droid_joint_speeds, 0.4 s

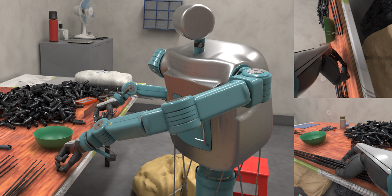R joints -37 13 52 137 69 -48 28, 330 -417 20, 45 49 -75, 74 -67 0, 15, tips 15 24 124, 16 61 124, 6 46 62. L joints 101 3 -111 74 33 -23 7, 655 -115 8, 70 -3 -71, 5 100 0, 6, tips 17 -31 107, 18 -60 108, 6 -44 65. Torso joints 123. Camera 1037 902 553, -57 -78 -26, -81 58 4

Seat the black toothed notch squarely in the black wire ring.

[0.00, 0.00, 0.00, 0.00, 0.00, 0.00, 0.00, 0.99, 0.000, 0.000, 0.000, 0.000, 0.000, 0.000, 0.000, 0.000, 0.000, 0.16, -0.02, -0.07, 0.01, 0.42, 0.04, -0.02, 0.97, 0.000, 0.000, 0.000, -0.002, -0.004, 0.003, 0.000, 0.000, 0.004, 0.000]
